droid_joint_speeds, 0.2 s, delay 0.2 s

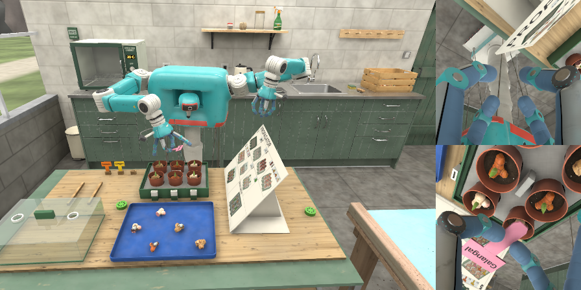R joints 80 28 -63 84 90 -77 -109, 482 16 187, 1 38 -93, -100 3 0, 11, tips 0 -14 111, 86 0 116, 0 11 111, -86 0 116. L joints 56 108 -36 121 -55 91 42, 309 388 316, -1 -20 -98, 100 9 -3, 32, tips 0 23 122, 24 0 124, 0 -22 123, -23 0 123. Torso joints 537. Base. Camera 1412 316 692, -89 -10 -45, -12 99 2

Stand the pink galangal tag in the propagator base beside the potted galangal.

[-0.30, 0.12, 0.27, 0.44, -0.01, 0.44, 0.08, 1.00, 0.000, 0.009, -0.007, -0.019, 0.000, 0.007, 0.000, -0.008, -0.005, 0.012, 0.000, 0.011, 0.29, -0.82, -0.17, -0.17, -0.13, -0.22, 1.14, 0.74, 0.000, 0.000, 0.000, -0.005, 0.000, 0.001, 0.000, 0.000, 0.000, 0.007, 0.000, -0.001, 0.000, 0.000, 0.000, 0.00]
